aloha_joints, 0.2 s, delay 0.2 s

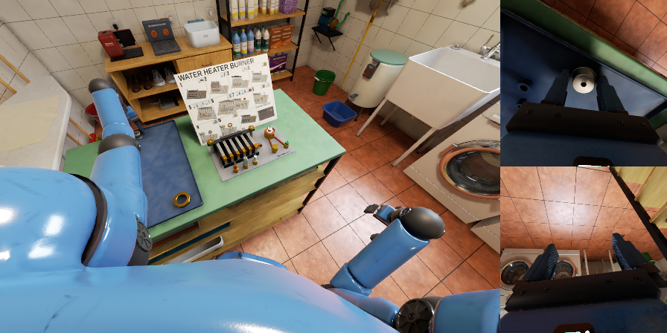R joints 32 -2 139 0 -111 0, 389 -410 854, 37 -23 -90, 53 85 1, 94. L joints 45 64 38 0 -102 -169, 546 682 895, -1 0 -100, 83 -55 0, 49. Torso joints 550. Base. Camera 100 16 1465, 55 13 -82, 23 -97 0
[0.785, 1.120, 0.658, -0.002, -1.783, -2.944, 0.52, 0.563, -0.035, 2.420, 0.005, -1.940, 0.005, 1.00, 0.550, 0.000, 0.000, 0.000]

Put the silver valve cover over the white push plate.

[0.785, 1.115, 0.670, 0.000, -1.787, -2.943, 0.01, 0.563, -0.036, 2.420, 0.005, -1.940, 0.004, 1.00, 0.550, 0.000, 0.000, 0.000]
